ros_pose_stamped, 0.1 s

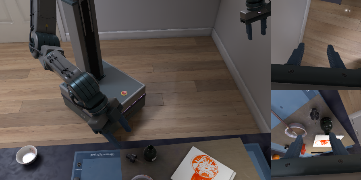R 734 -511 140, 53 14 -83, -26 97 0, 58. L 850 221 212, 36 7 -93, -55 -79 -27, 50. Camera 1050 -802 793, -46 52 -72, 75 66 -1
right_pose: {position: {x: 0.7342, y: -0.5108, z: 0.1395}, orientation: {x: -0.125, y: 0.950, z: 0.037, w: 0.285}}
right_gripper: {position: 0.0584}
left_pose: {position: {x: 0.8504, y: 0.2212, z: 0.2124}, orientation: {x: -0.932, y: 0.312, z: -0.160, w: 0.090}}
left_gripper: {position: 0.0500}

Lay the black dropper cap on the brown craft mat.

right_pose: {position: {x: 0.7333, y: -0.5117, z: 0.1423}, orientation: {x: -0.125, y: 0.950, z: 0.039, w: 0.285}}
right_gripper: {position: 0.0614}
left_pose: {position: {x: 0.8507, y: 0.2213, z: 0.2121}, orientation: {x: -0.932, y: 0.312, z: -0.161, w: 0.089}}
